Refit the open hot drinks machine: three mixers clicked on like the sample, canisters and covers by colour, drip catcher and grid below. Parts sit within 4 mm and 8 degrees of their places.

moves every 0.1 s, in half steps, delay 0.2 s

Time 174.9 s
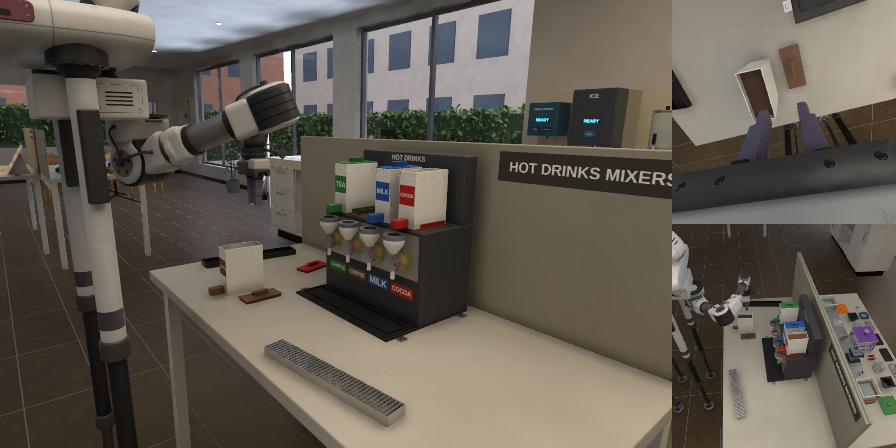C512 R440556570500600499558499418032e468490486

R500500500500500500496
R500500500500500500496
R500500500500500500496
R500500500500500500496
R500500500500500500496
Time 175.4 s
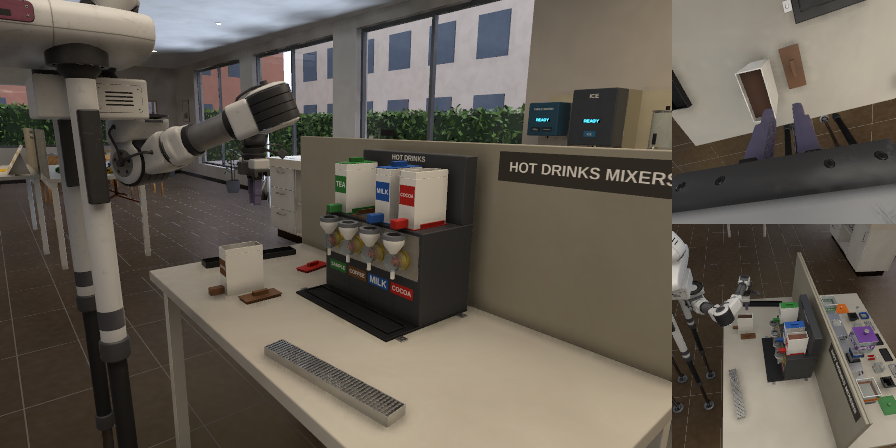C512 R440556570500600499558499418020e468490486

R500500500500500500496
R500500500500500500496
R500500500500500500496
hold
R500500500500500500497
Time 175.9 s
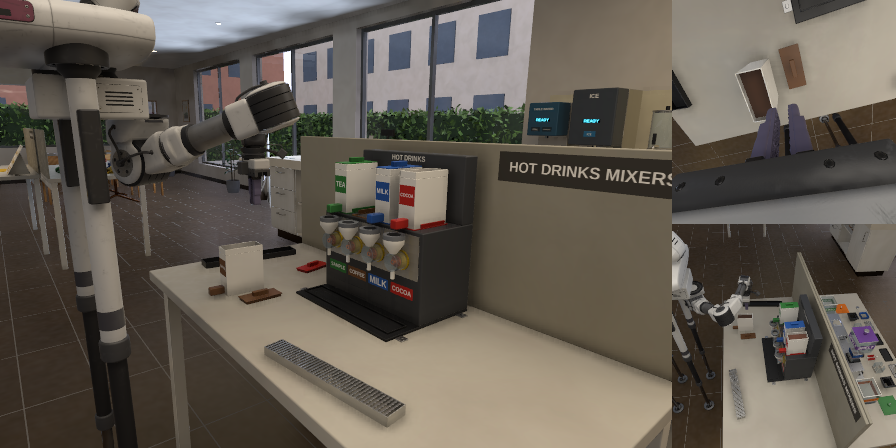C512 R440556570500600499558499418009e468490486

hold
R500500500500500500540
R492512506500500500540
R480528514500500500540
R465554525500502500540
